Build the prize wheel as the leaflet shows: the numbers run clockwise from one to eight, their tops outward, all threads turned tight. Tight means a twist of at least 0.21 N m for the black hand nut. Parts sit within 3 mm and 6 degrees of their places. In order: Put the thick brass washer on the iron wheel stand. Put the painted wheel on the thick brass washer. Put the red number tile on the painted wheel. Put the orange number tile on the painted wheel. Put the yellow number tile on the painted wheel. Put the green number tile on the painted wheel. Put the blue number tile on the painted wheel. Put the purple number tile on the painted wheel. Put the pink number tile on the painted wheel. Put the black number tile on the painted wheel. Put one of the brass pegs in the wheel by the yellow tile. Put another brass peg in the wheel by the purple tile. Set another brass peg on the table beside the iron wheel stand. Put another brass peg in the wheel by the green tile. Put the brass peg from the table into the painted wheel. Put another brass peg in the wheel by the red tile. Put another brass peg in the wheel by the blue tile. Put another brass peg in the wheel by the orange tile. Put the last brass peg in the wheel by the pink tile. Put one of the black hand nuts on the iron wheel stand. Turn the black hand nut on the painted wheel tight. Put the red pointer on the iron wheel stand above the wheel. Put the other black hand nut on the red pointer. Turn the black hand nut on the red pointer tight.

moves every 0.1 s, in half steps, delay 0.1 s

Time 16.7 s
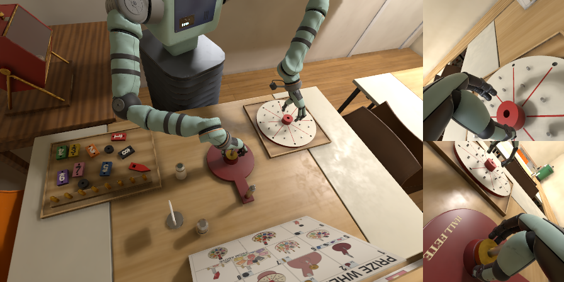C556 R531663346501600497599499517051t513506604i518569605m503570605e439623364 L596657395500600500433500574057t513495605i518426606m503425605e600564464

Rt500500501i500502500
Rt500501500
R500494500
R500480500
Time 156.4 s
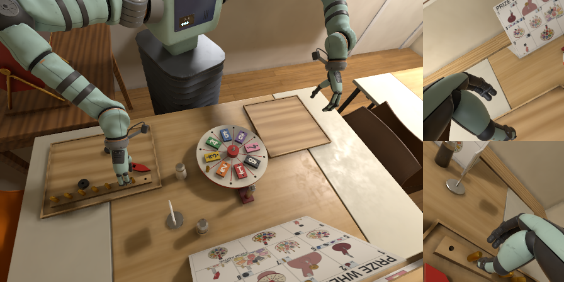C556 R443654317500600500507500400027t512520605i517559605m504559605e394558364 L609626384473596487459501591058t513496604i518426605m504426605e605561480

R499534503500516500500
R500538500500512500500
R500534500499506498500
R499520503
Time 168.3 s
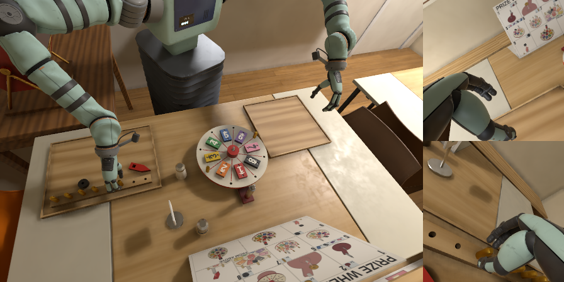C556 R434661314500600500499500400026t512520605i518559605m503559605e395561363 L609626384473596488459501591058t513496604i518426605m504426605e605561480

hold
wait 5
Rt501506500i500495500m500496500
hold
Rt500506500i500495500m500496500
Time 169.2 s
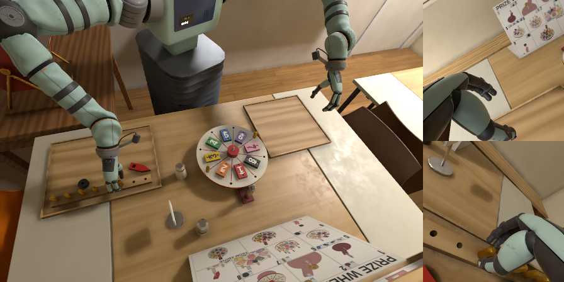C556 R434662314500600500499500400024t512521605i518558605m503558605e395561362 L609626384473596487459501591058t513496604i518426605m504426605e605561480

Rt500505500i500494500m500495500
Rt500505500i500495500
Rt500505500i500494500m500495500
Rt500505500i500494500m500495500
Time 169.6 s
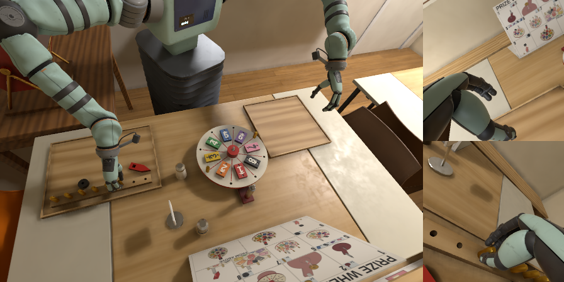C556 R434662314500600500499500400011t513528605i518551606m503552605e395561362 L609626384473596487459501591058t513496604i518426605m504426605e605561480

Rt500501500m500495500
Rt500504499i499497499m501500500
Rt501509497i499496498m501500499
Rt501514495i499494497m500499498
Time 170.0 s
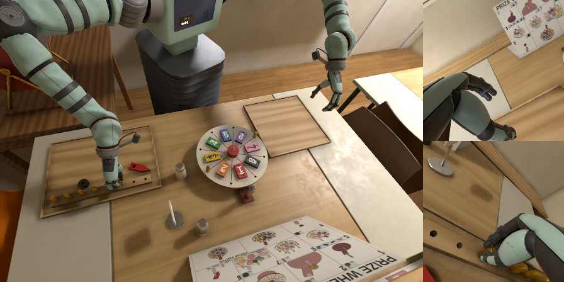C556 R434662314500600500499500400007t513529605i518547606m503549606e395561362 L609626384473596487459501591058t513496604i518426605m504426605e605561480

Rm500497498
Rt501510497
Rt501507498i500495498
hold
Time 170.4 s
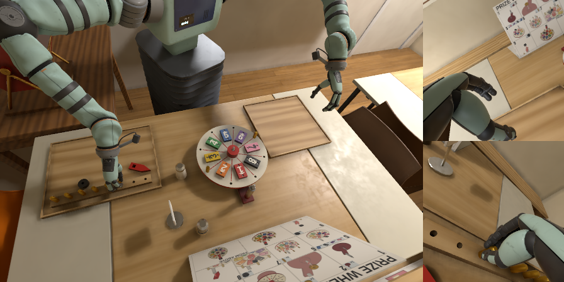C556 R434662314500600500499500400005t513532604i518547605m503551605e395561362 L609626384473596487459501591058t513496604i518426605m504426605e605561480

hold
R501486502i499496499
R502472503
R510462508500498500500
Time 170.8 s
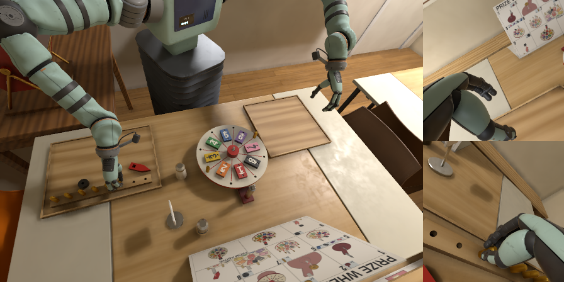C556 R434661314500600500499500400005t513531605i518547605m503551605e394560363 L609626384473596488459501591058t513496604i518426605m504426605e605561480

R522458517500494500500
R543462532498490501500
R565474549498486501500
R582484560498482501500
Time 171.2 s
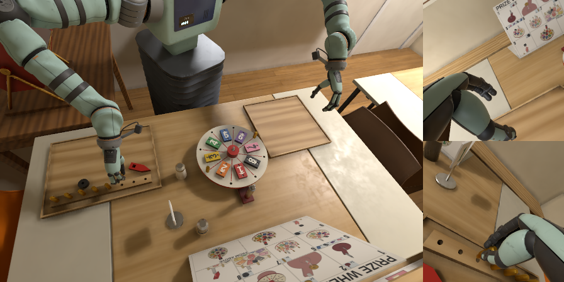C556 R440652318500600500503500400005t513531605i518547606m503551605e392557366 L609626384473596487459501591058t513496604i518426605m504426605e605561480

R590492567497480499500t501509497i500494498e531506474
R594496569499480498500t501508498i500495498e545510466
R594496569500480500500t501509497e556514461
R595496571498480501500t501510496i499494497m500495498
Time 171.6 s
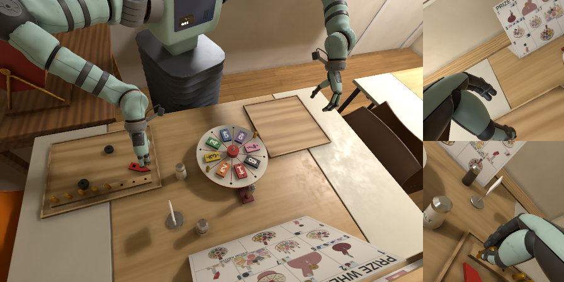C556 R459650331500600498517498402005t513531605i518547605m503551605e398558361 L609626384473596487459501591058t513496604i518426605m504426605e605561480

R595496571497480499500i499494498
R595496571497478499500
R595496571498478501500e593522464
R595496571500480500500e603518469
